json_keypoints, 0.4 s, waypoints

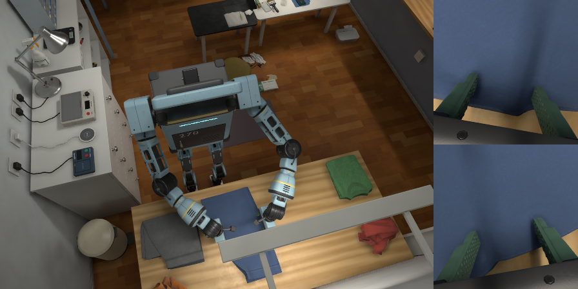R 518 14 808, 0 27 -96, 100 2 0, 70. L 514 221 804, 1 -25 -97, -100 -3 0, 71. Base. Camera 763 -71 2414, -43 10 -90, 24 97 -1
{"right": {"points": [519.0, -18.2, 924.1, 473.2, 12.8, 808.4, 563.6, 14.8, 808.5]}, "left": {"points": [513.1, 251.9, 920.3, 468.6, 220.2, 804.2, 559.2, 222.7, 804.2]}, "base": [0.0, 0.0, 0.000]}

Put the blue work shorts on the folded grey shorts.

{"right": {"points": [519.0, -15.7, 917.1, 473.3, 15.3, 801.4, 563.7, 17.3, 801.6]}, "left": {"points": [513.2, 250.1, 911.5, 470.3, 218.6, 795.4, 557.9, 221.1, 795.4]}, "base": [0.0, 0.1, -0.001]}
